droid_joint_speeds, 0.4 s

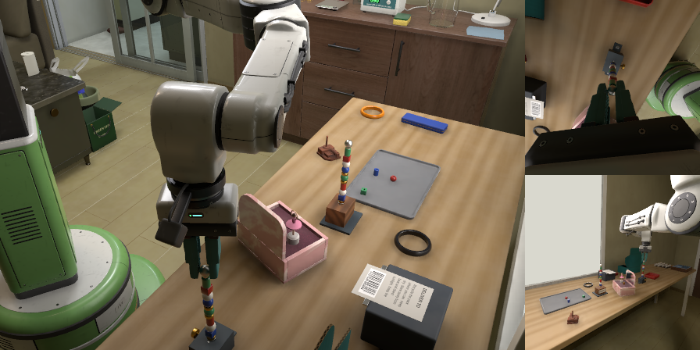R joints 73 92 97 54 -95 -86 169, 182 -614 959, 0 -1 -100, -90 44 0, 15. Torso joints 391. Base. Camera 60 -1052 1413, 36 75 -56, 90 -43 0

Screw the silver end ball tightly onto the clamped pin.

[0.00, -0.01, -0.01, -0.01, 0.00, 0.01, 0.02, 0.68, 0.000, 0.000, 0.000, 0.000]
